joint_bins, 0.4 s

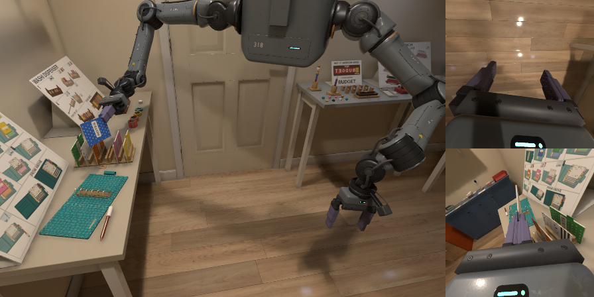R joints -3 92 -56 94 45 16 -81, 473 -534 945, 92 32 -22, 26 -93 -25, 2. L joints 16 55 -36 98 -68 -35 -51, 413 355 746, 15 -5 -99, 42 -90 11, 94. Torso joints 426. Base. Camera 1033 215 1361, -76 -35 -55, -42 91 1

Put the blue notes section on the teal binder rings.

133 112 133 154 136 72 140 0 128 128 128 128 128 128 128 255 128 128 128 128
